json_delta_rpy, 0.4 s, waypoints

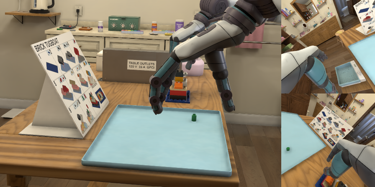R 742 -264 156, 1 2 -100, 86 52 2, 11, tips 21 36 153, 23 80 155, 9 54 90. L 582 541 215, 0 0 -100, -94 -33 0, 119, tips 22 14 152, 30 -130 154, 6 -130 154. Base. Camera 458 1436 438, 24 -94 -23, -97 -26 4

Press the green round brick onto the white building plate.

{"right": {"position": {"x": -56.4, "y": 138.5, "z": -33.6}, "rotation": {"roll": -0.2, "pitch": 0.0, "yaw": -20.7}, "thumb": {"thumb_x": 0.2, "thumb_y": -0.5, "thumb_z": 0.0}, "index": {"index_x": 0.0, "index_y": -0.3, "index_z": -0.1}, "middle": {"middle_x": 0.0, "middle_y": 0.2, "middle_z": 1.3}}, "left": {"position": {"x": 0.2, "y": 0.4, "z": 0.0}, "rotation": {"roll": 0.0, "pitch": -0.1, "yaw": 0.0}}, "base": {"forward": 0.0, "left": 0.1, "turn_left": 0.0}}
